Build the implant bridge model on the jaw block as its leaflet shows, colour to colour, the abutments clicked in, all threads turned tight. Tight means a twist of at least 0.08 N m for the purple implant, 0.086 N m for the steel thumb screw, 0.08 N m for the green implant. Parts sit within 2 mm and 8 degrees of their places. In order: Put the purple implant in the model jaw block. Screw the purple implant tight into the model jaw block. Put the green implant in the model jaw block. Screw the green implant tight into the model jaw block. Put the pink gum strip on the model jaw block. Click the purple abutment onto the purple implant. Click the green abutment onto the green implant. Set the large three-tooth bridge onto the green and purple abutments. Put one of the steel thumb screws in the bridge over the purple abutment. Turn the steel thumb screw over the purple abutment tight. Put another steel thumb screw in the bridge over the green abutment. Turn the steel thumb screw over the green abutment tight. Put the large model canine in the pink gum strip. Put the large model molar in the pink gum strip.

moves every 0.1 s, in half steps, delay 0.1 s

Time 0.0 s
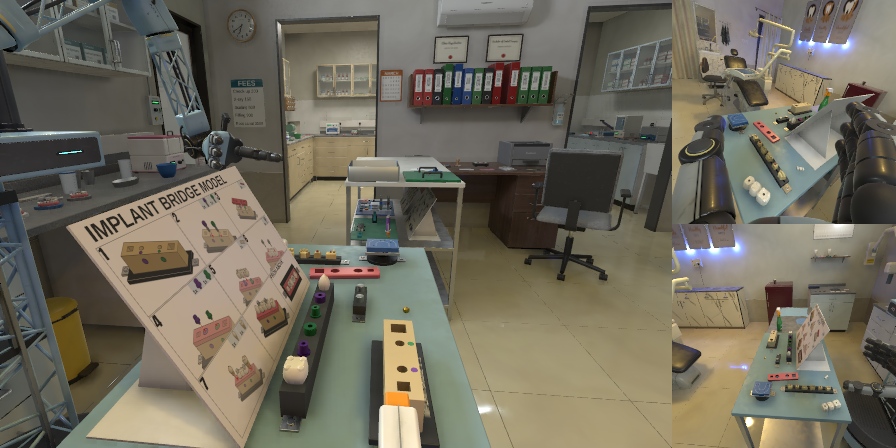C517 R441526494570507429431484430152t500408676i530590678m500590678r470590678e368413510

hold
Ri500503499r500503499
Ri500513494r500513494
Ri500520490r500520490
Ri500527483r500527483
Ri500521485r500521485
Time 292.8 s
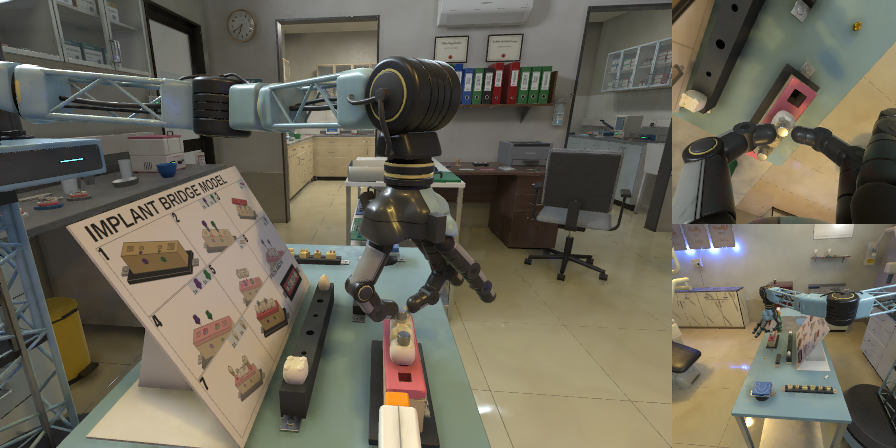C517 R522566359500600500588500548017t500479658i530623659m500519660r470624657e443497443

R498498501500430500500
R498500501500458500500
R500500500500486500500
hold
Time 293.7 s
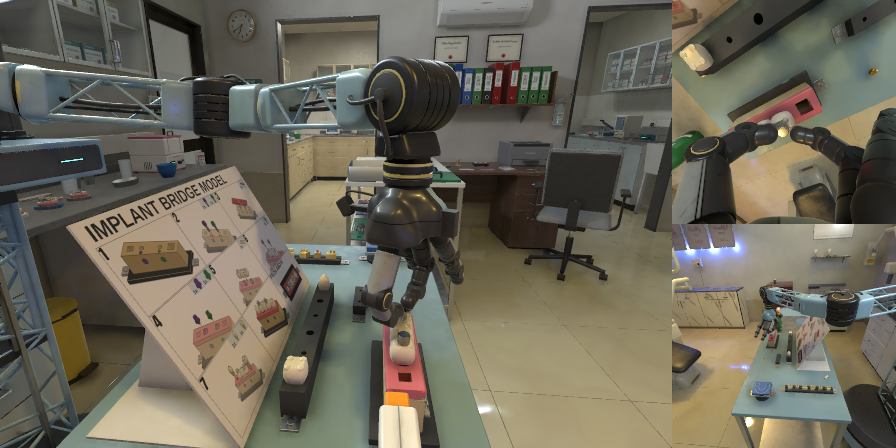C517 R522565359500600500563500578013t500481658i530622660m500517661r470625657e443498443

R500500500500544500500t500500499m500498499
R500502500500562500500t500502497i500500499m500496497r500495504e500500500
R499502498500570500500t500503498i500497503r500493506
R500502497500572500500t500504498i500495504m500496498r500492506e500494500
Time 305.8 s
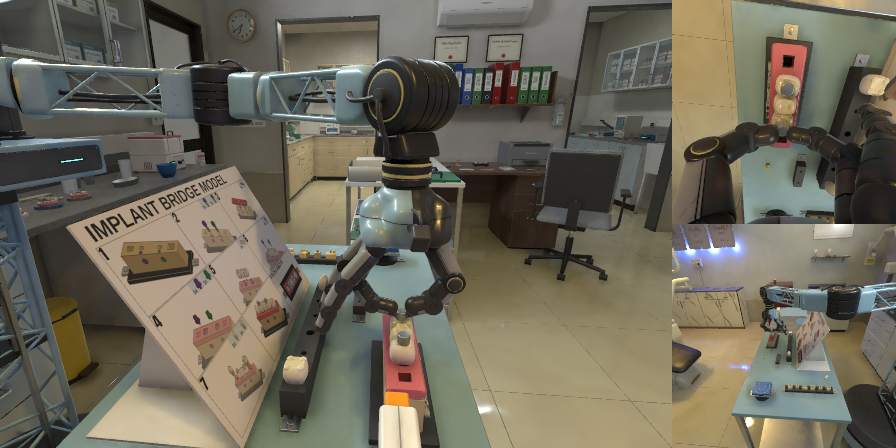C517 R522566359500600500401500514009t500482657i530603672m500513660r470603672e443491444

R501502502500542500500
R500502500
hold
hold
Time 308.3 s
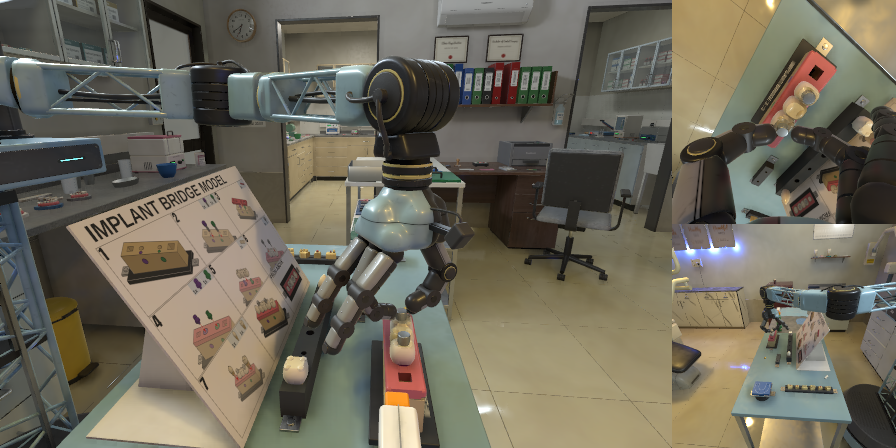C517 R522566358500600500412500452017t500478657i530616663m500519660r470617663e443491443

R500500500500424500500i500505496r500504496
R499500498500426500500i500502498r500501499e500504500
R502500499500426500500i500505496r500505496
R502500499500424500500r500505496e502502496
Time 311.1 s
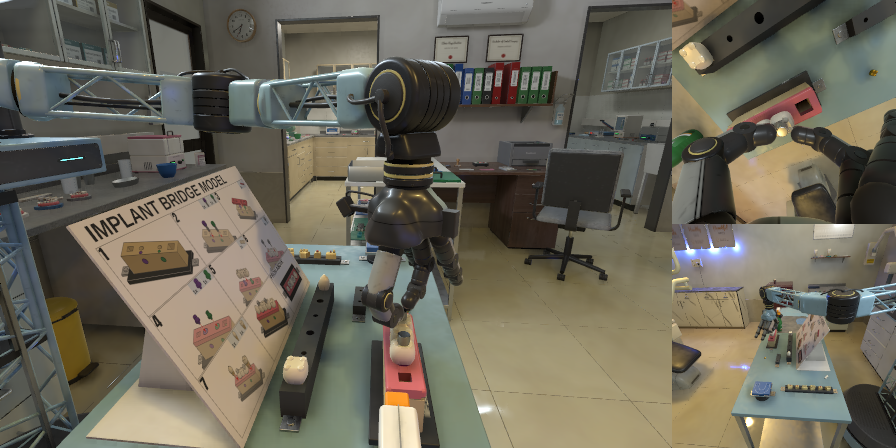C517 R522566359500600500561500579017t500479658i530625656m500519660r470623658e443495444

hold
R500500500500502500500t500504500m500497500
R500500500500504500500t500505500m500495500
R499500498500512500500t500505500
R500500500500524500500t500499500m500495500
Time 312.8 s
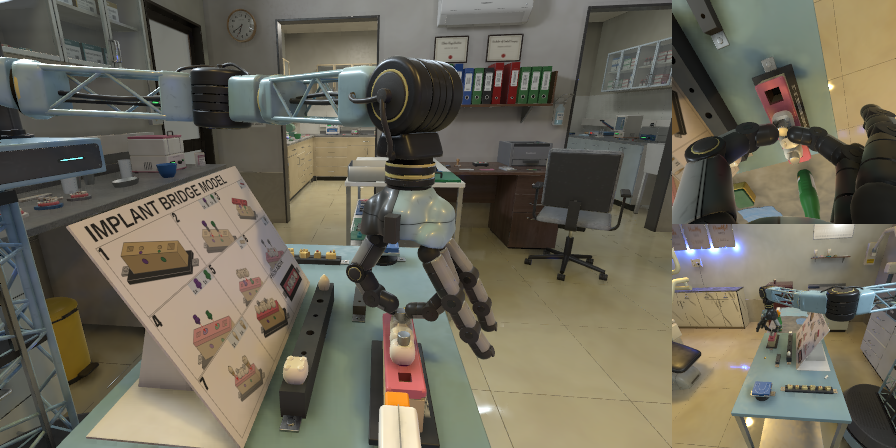C517 R523566359500600500580500441009t500482657i530605671m500514660r470607671e443492443

R499502498502572499500e498504501
R499502498502570499500
R499502498500570500500e500498500
R499502498500572500500
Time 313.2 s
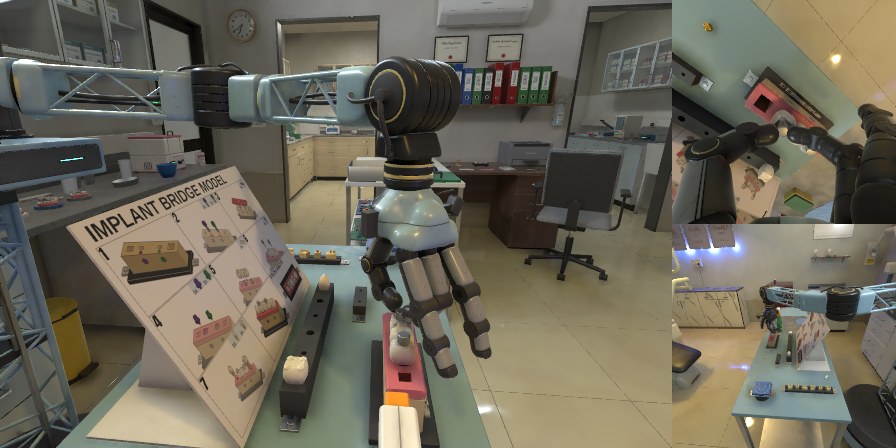C517 R522566359500600500545500411009t500482658i530603672m500514660r470606671e443492443

R499502498500572500500e500500500
R497502500500572500500
R497502500500572500500e498502504
R497502500500570500500
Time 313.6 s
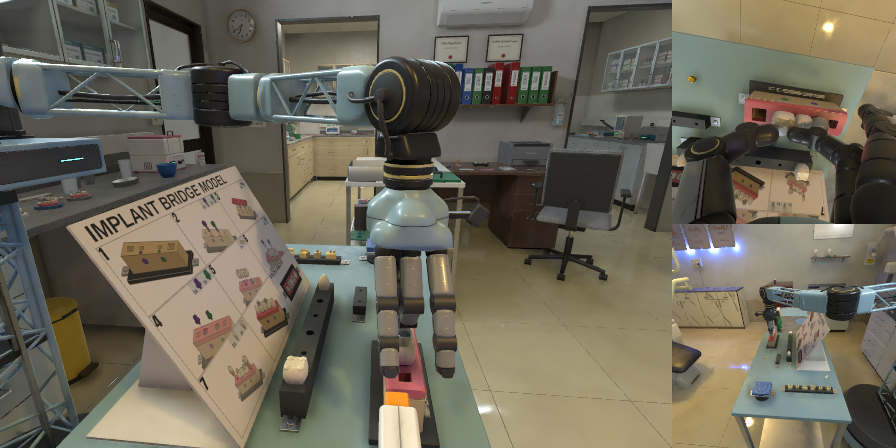C517 R522566359500600500492500400009t500482657i530603672m500514660r470606671e443492443

R498502501500570500500e502500499
R500502500500572500500
R500502500500572500500e498502501
R498502501500572500500
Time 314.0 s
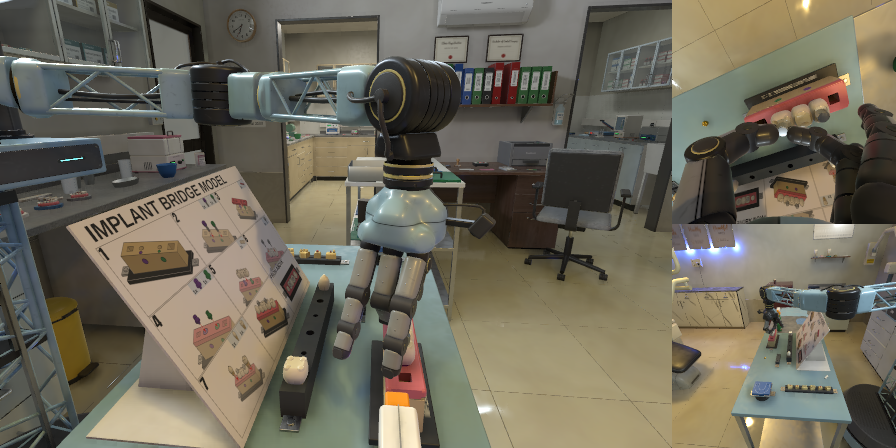C517 R522566359500600500442500419009t500481657i530603672m500514660r470606671e443491443

R498502501500570500500e498500504
R500502500499570498500e500506503
R500502500500572500500
R498502501502572499500e502502499
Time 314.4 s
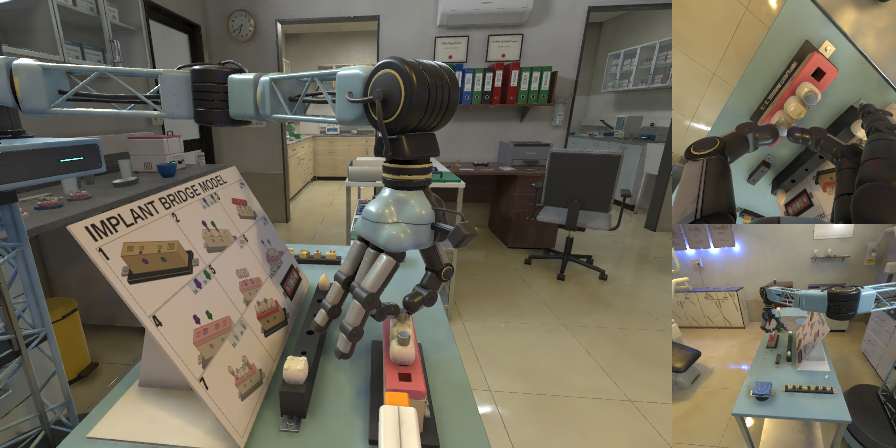C517 R522566359500600500408500460009t500482657i530603672m500514660r470606671e443491444

R500502500500572500500
R500502500500570500500
R500502500500570500500e500500500
R500502500500566500500
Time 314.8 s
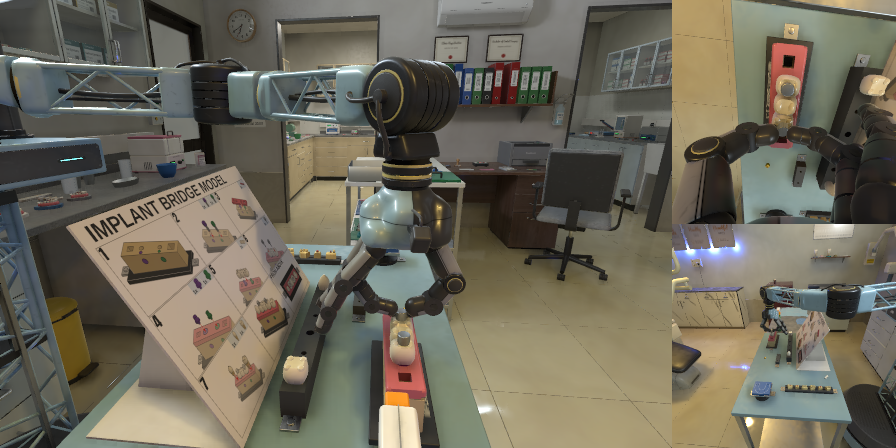C517 R522566359500600500401500513009t500481657i530603672m500513660r470606671e443490443

R501502502500542500500
hold
hold
hold
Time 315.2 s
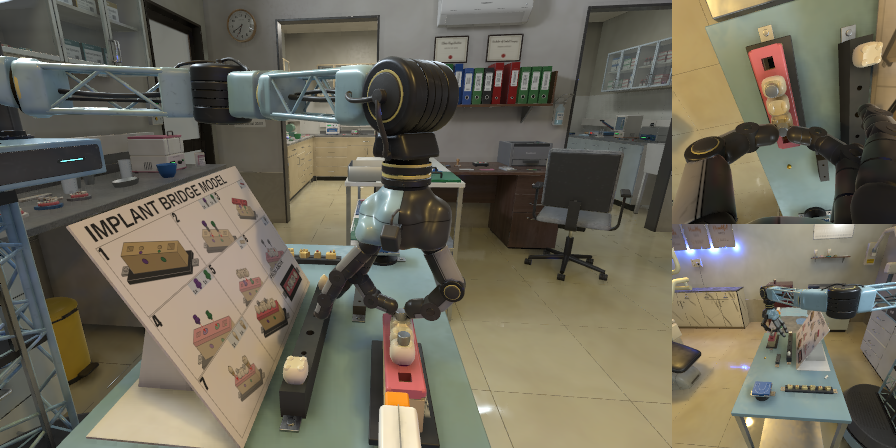C517 R522566359500600500408500538009t500482657i530603672m500514660r470606671e443490444

R500502500t500501500m500498499r500503498
R500502500500494500500t500499500m500499500r500501500
R500502500500492500500m500501500
R500502500500488500500t500499500
R500500500500482500500t500499500m500502500r500499500e500506500
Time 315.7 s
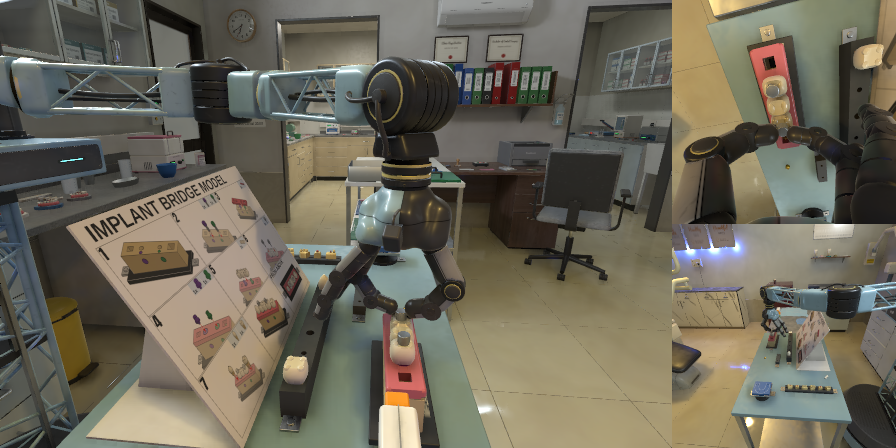C517 R522566359500600500407500536009t500481657i530603672m500514660r470606671e443490444

R500500500500472500500t500498500i500501499m500502500r500501499
R500500500500452500500t500496500m500503500e500502500
R500500500500432500500r500502499
R502500499500424500500t500498500i500507496m500503500r500506496e500504497
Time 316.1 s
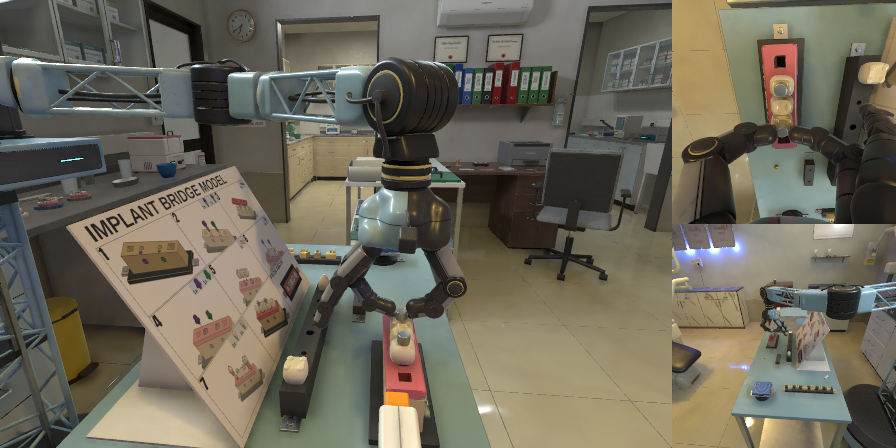C517 R522566359500600500401500514014t500479657i530603671m500516660r470607671e443491444

R502498499500424500500t500501500i500511494r500511493
R499500498500426500500t500501501i500512493r500513491e500504500
R500500500500426500500i500511492r500511492
R500500500500424500500i500509493r500507494e500506500
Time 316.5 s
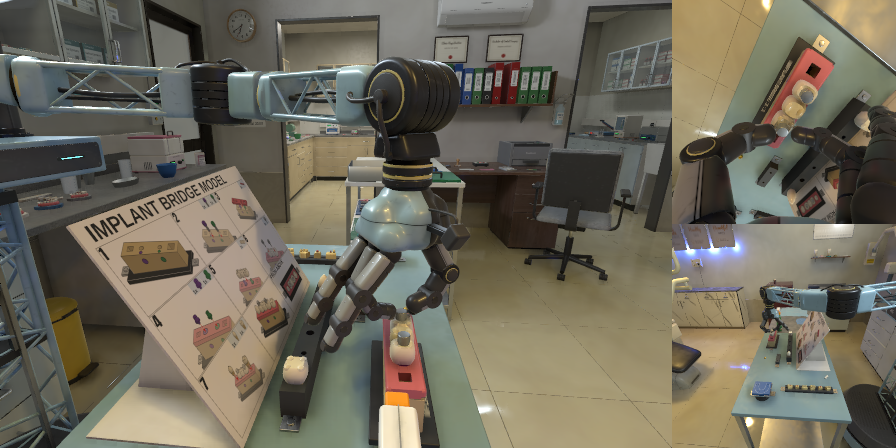C517 R522566359500600500409500458018t500478657i530614665m500519660r470617663e443491443

R502498499500424500500i500507494
R499500498500426500500e500502500
R500500500500426500500i500502498r500501499
R500500500500424500500r500501499e500504500
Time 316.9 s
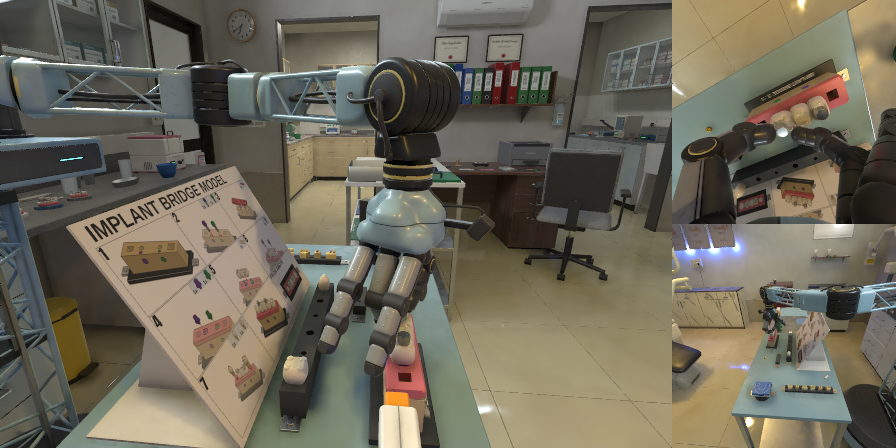C517 R522566358500600500446500416018t500478658i530623658m500519660r470624658e443491443

R503498500500424500500
R502500499500426500500e502504496
R500500500500426500500
R500500500500426500500e498508501
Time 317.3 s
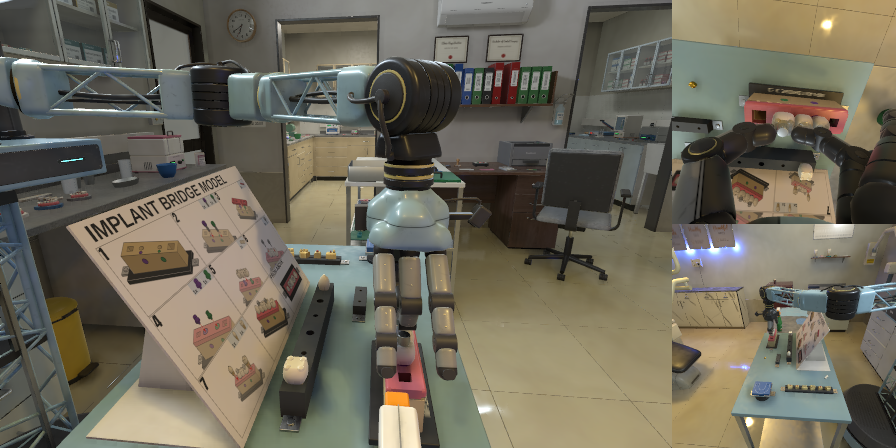C517 R522566358500600500500500400018t500478658i530624657m500519660r470624657e443492443

R501500502500426500500
R500502500500424500500e498506501
R500500500500424500500
R498500501500426500500e502502499
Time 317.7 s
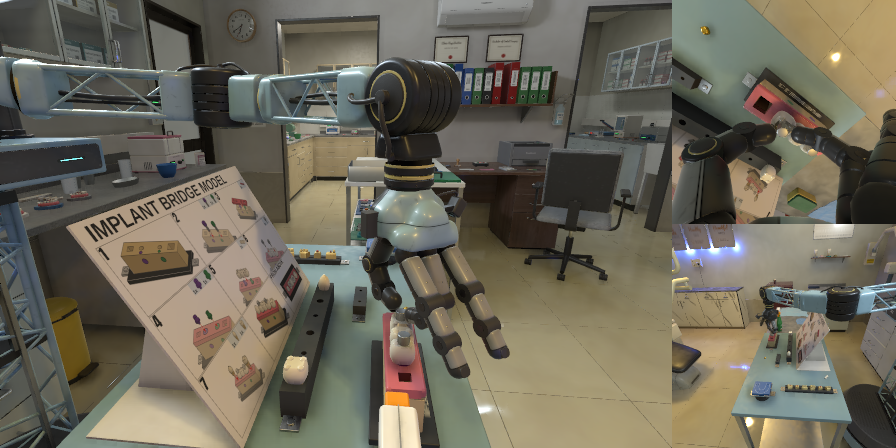C517 R522566359500600500560500420018t500478658i530624657m500519660r470625657e443493443

R501498502500426500500
R500500500498424501500e500504500
R500498500498424501500
R498500501501426502500e500506497
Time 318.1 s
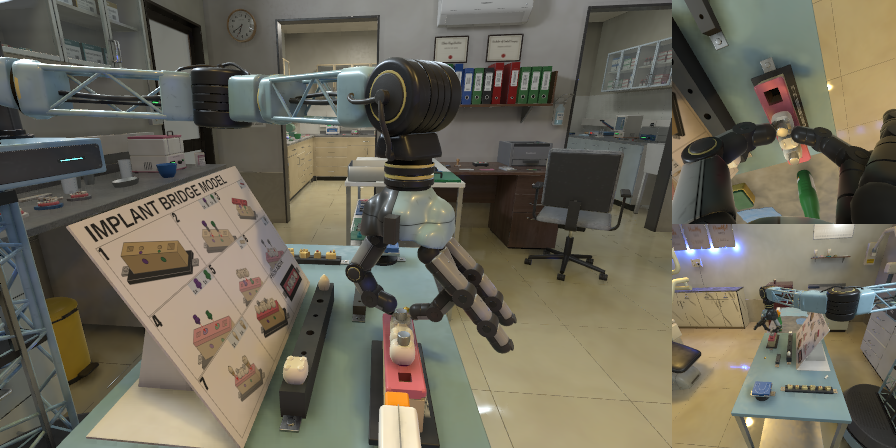C517 R523566359500600500591500459018t500478658i530624657m500519660r470625657e443493443

R498498501500426500500
R500502500500424500500e500504500
R501498502500424500500e498504501
R500500500500426500500
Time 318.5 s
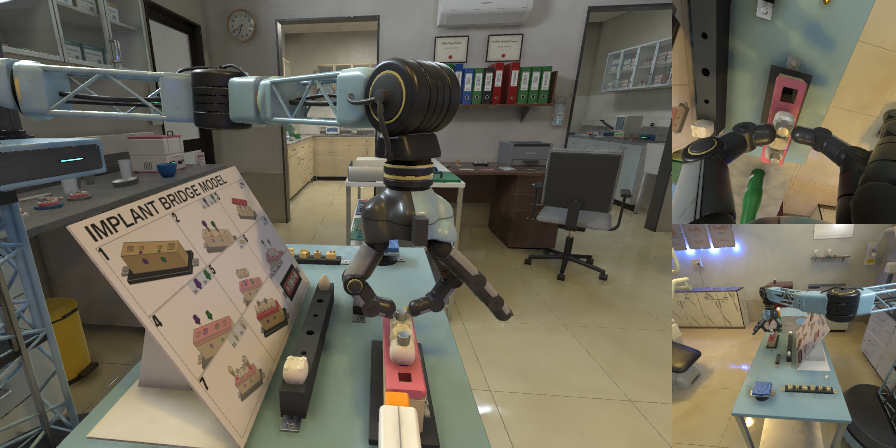C517 R523566359500600500599500514018t500478658i530624657m500519660r470625657e443493443

R498500501500426500500e502506499
R498500501500426500500
R499500498498430501500e500506500
R500498500500456500500
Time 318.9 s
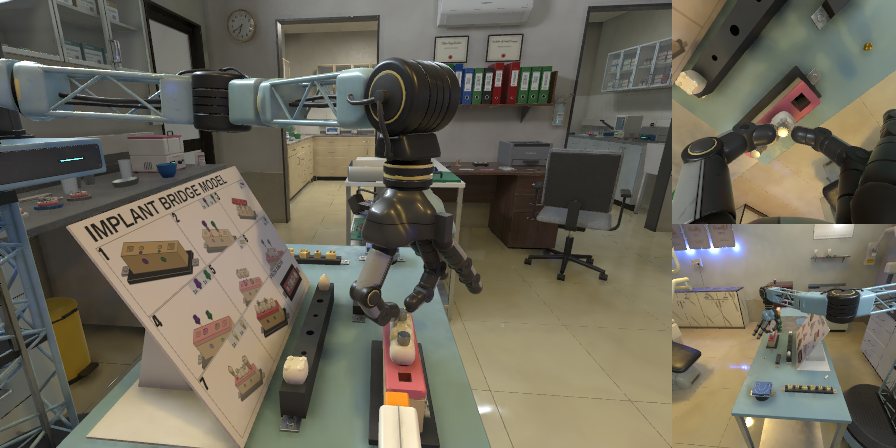C517 R522566359500600500576500565018t500478658i530624657m500519660r470625657e443494444

R500500500
hold
hold
Rt500502500m500499500
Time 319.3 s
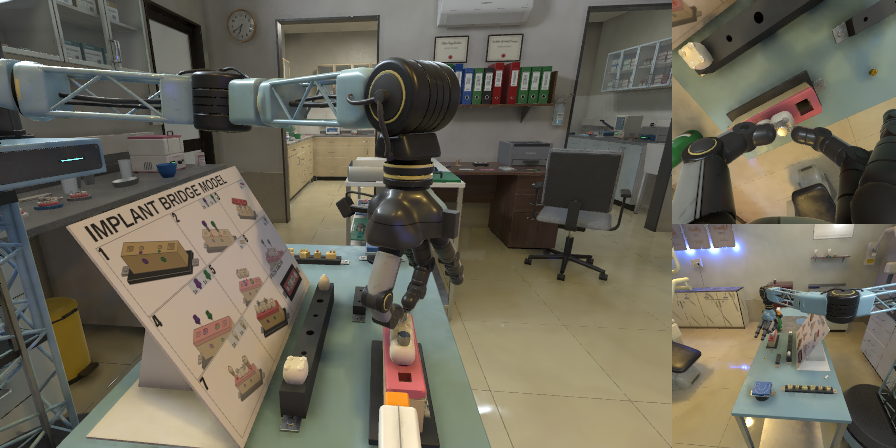C517 R523566359500600500562500579018t500478658i530624657m500519660r470625657e443494443

R500500500500504500500t500505500m500495500
R500500500500514500500t500505500
R499500498500524500500t500504500m500495500
R500500500500542500500t500499500m500495500e498504501
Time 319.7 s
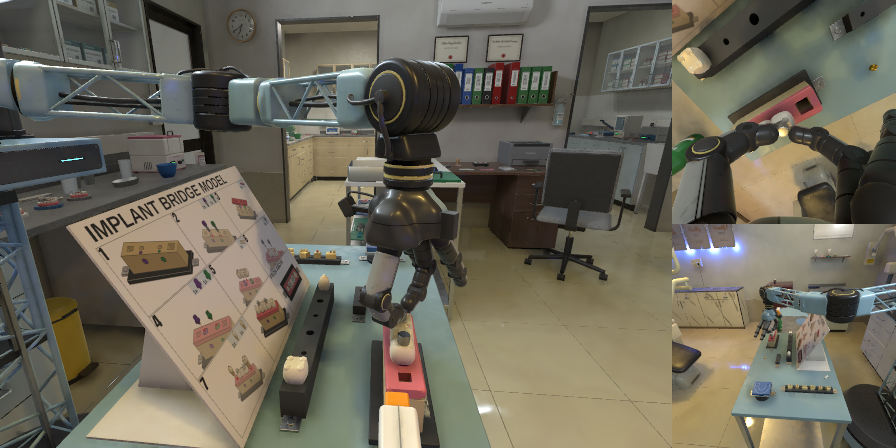C517 R522566359500600500567500574011t500482658i530624657m500515660r470625657e443494443

R500500500500562500500t500500499i500499501m500498499r500499501
R500502500500570500500t500502498i500493506m500496497r500493506e500502500
R500502497500572500500
R500500497500572500500t500503499i500492506m500496498r500492506e502500496
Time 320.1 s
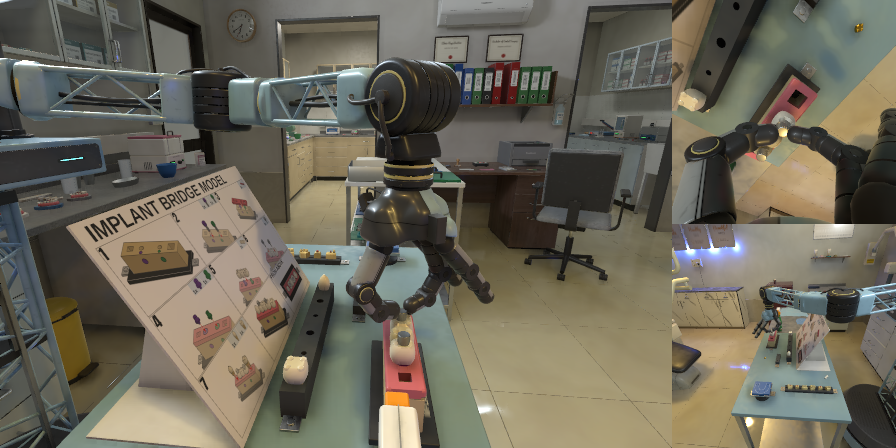C517 R522566359500600500593500537009t500481657i530621660m500514659r470621660e443494443

R500500497500572500500i500492506r500492506
R499502498500572500500t500503499i500492506r500492506e500496500
R500500500500572500500i500492505r500492505
R500502500500570500500i500493504r500494504e500498500
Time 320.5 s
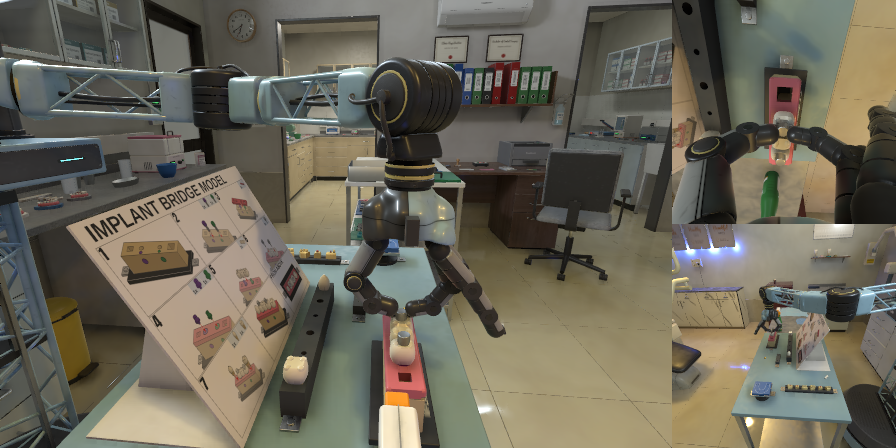C517 R522566359500600500599500483009t500482657i530611667m500514659r470611668e443493443

R499502498500570500500i500494503r500495503e498502501
R499502498500572500500i500496503r500495503
R499502498499572498500e500502503
R499502498500570497500
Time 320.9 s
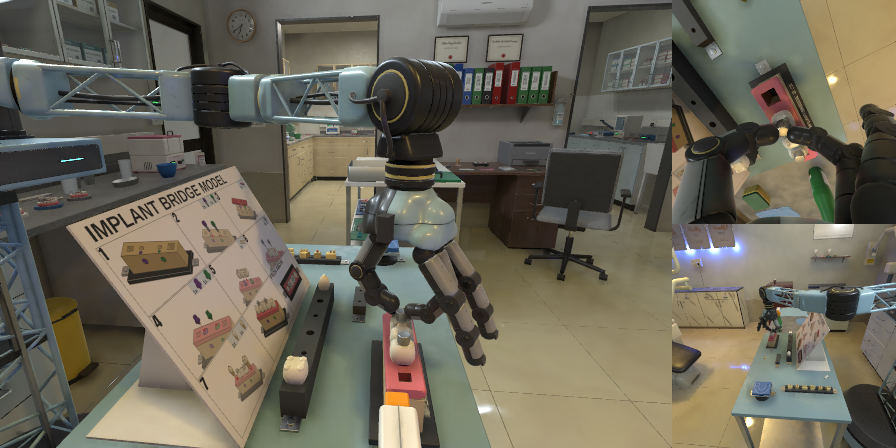C517 R522566359499600500576500435008t500482658i530605672m500514659r470604672e443492443

R499502498502570499500e498502501
R499502498500572500500
R499502498500572500500e502498499
R499502498500572500500
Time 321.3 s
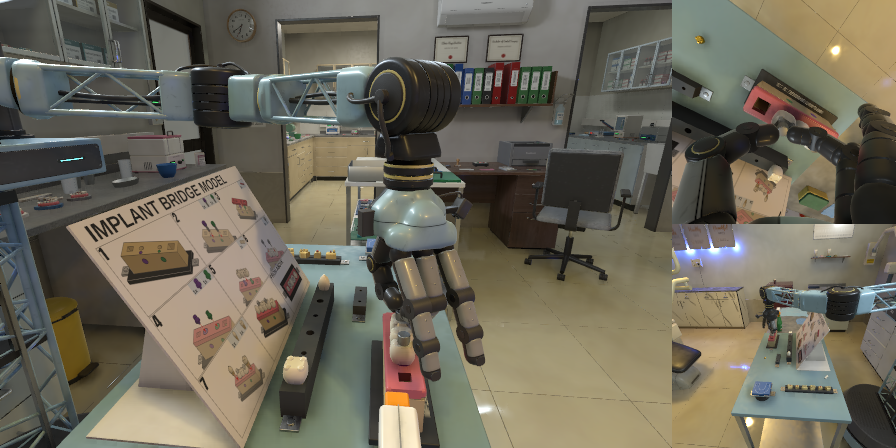C517 R522566359500600500532500405008t500482657i530603673m500514659r470603672e443492443

R499502498500572500500e500500500
R500502500500570500500
R498502501500570500500e500506500
R499502498500572500500
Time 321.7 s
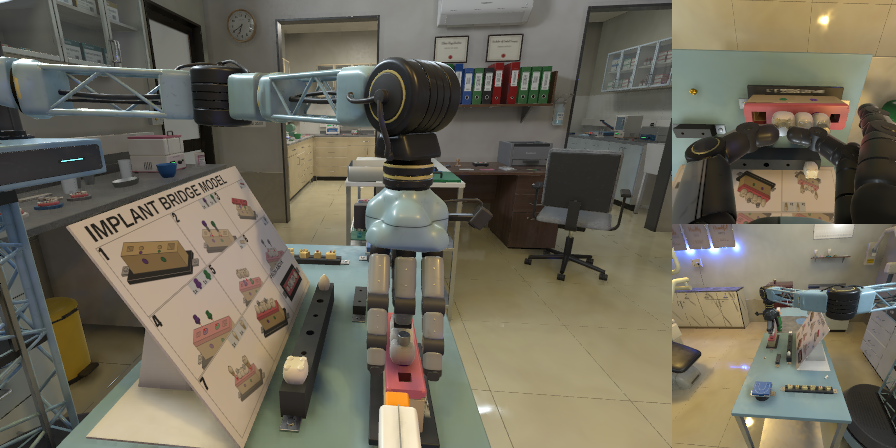C517 R522566359500600500479500402008t500482657i530603673m500514659r470603672e443491443

R500502500500572500500e500500500
R498502501500572500500
R500502500500572500500e500502500
R500502500500570500500
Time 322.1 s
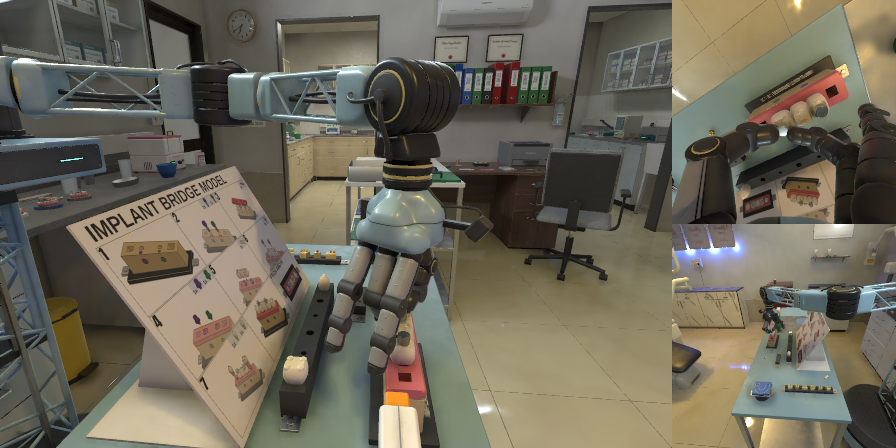C517 R522566359500600500431500428008t500482657i530603673m500514659r470603672e443491443

R498502501500570500500e498500504
R498502501500572500500
R500502500500572500500e500502500
R500502500500570500500
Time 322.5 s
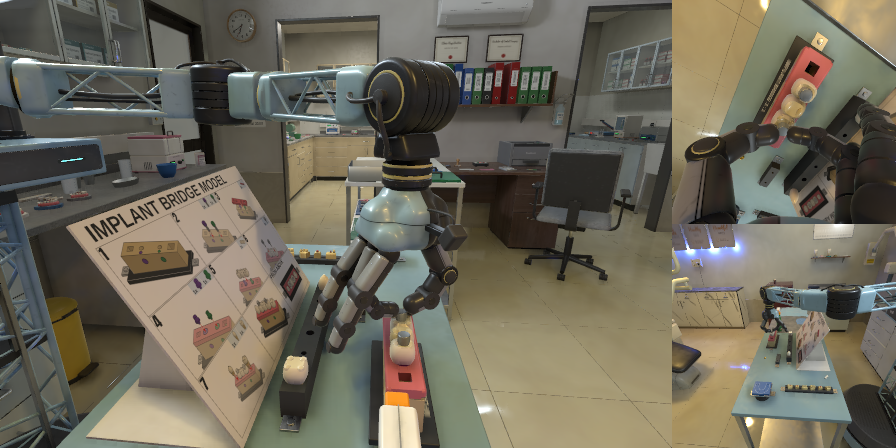C517 R522566359500600500404500474008t500482657i530603673m500514659r470603672e443491443

R500502500500570500500e498504501
R500502500500572500500
R500502500500566500500e500500500
R500502500500542500500
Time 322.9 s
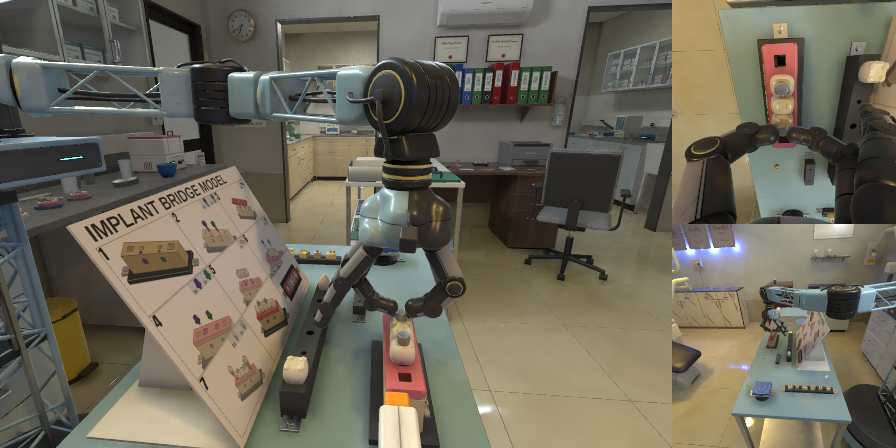C517 R522566359500600500404500526008t500482657i530603673m500514659r470603672e443491444

hold
hold
hold
R499502498500496500500t500501500m500498500
R499500498500494500500t500500499m500499500
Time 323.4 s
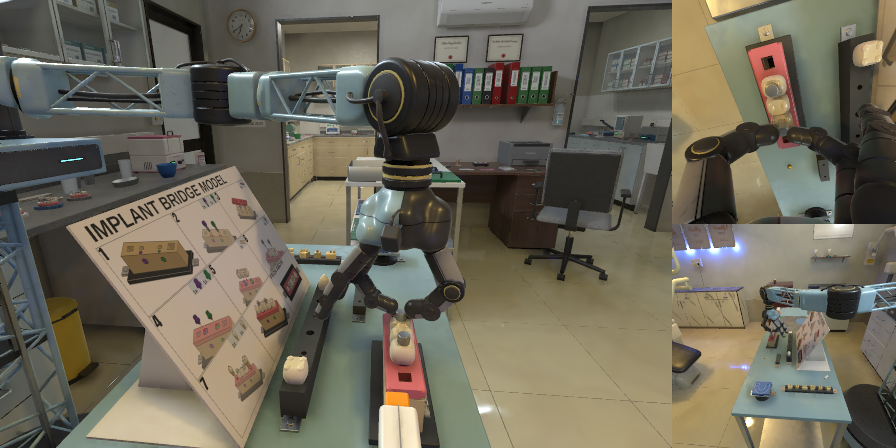C517 R522566359500600500408500538008t500482657i530603673m500514659r470603672e443491444

R499500498500492500500t500499500m500501500
R499502498500490500500t500499500
R500500500500482500500t500499500m500502500
R500500500500472500500t500498500m500502500e500506500
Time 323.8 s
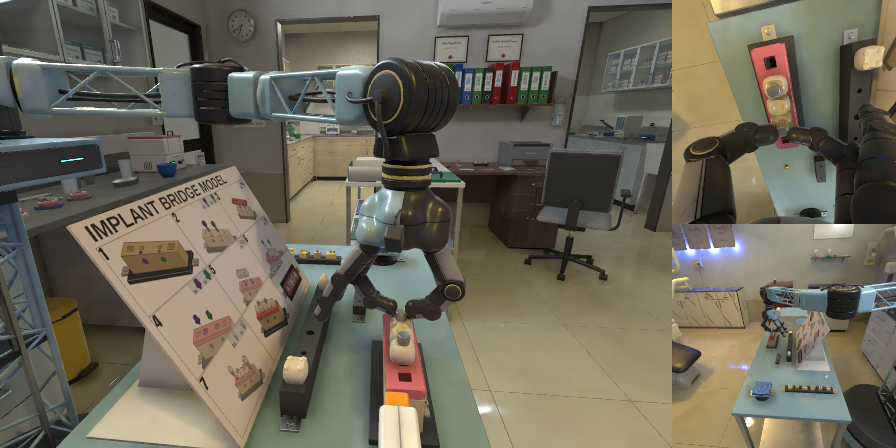C517 R522566359500600500406500534010t500481657i530603673m500514659r470603672e443490444

R500500500500452500500t500497500m500503500
R500500500500434500500i500503498m500503500r500503498e500500500
R502498499500426500500e500502497
R500500497500424500500t500500501i500511493r500511493
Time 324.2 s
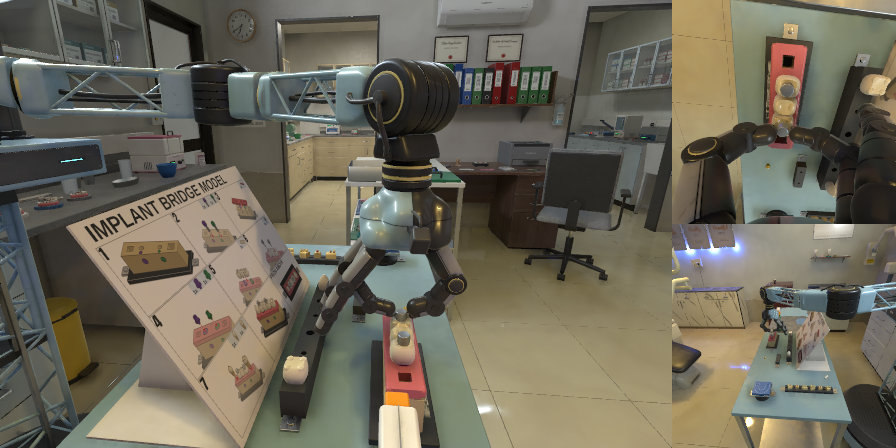C517 R522566359500600500400500500015t500479657i530604672m500517659r470604672e443491444

R499502498500424500500i500514490m500501501r500514490e502500499
R500500500500424500500i500514490r500514490e500506500
R500498500500424500500i500510492r500510492
R502498499500424500500r500506495e498504501
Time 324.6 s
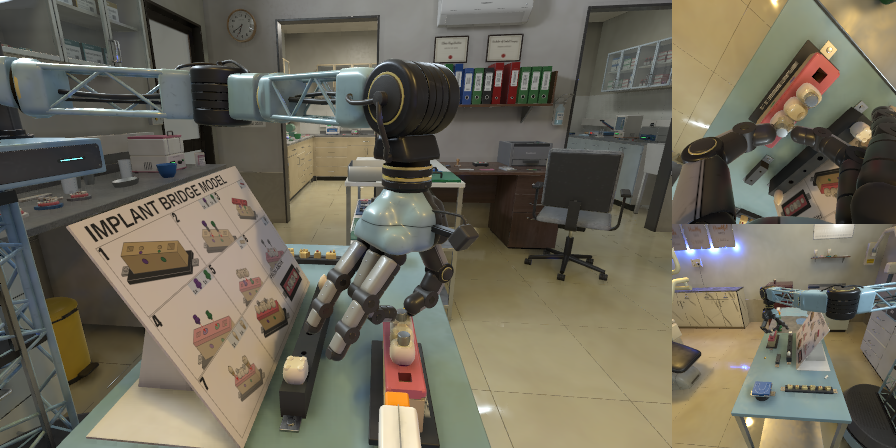C517 R522566359500600500416500446017t500478658i530618663m500519660r470618663e443491443

R499502498500424500500i500503497
R500500500500424500500i500502498r500502498e502504499
R501498502500424500500
R500500500500424500500e500502500
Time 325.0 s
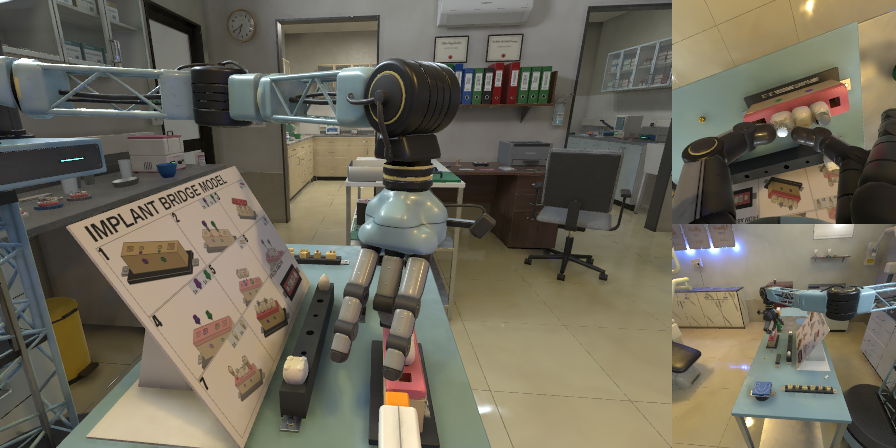C517 R522566359500600500460500409017t500478658i530624658m500519660r470624658e443492443

R503500500500424500500
R502500499500424500500e502502496
R500500500500424500500e500506500
R500500500500426500500
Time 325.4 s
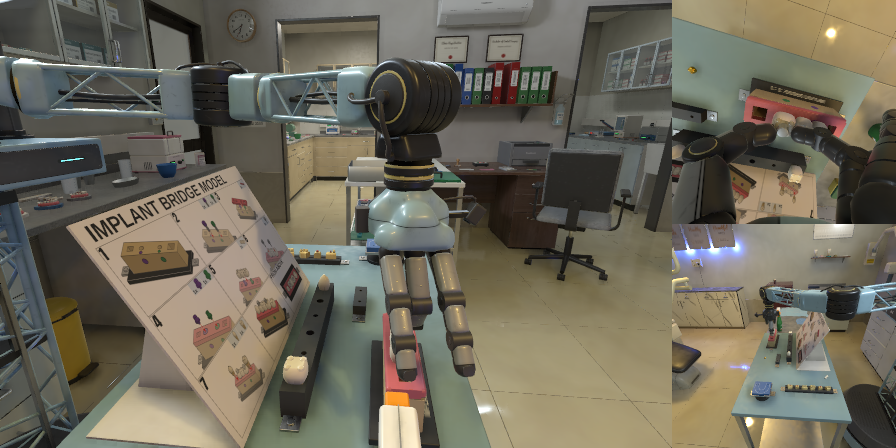C517 R523566359500600500516500401017t500478658i530624657m500519660r470624657e443492443

R501500502500426500500e498506501
R500498500500424500500
R498502501501424502500e500504497
R500500500500424500500
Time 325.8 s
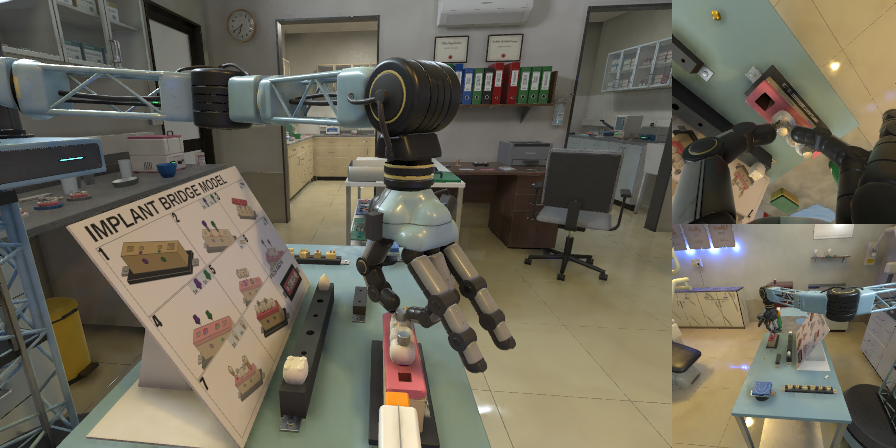C517 R523566359500600500567500426017t500478658i530624657m500519660r470624657e443493443

R500500500500424500500e498506501
R500498500500430500500
R500500500498456501500
hold
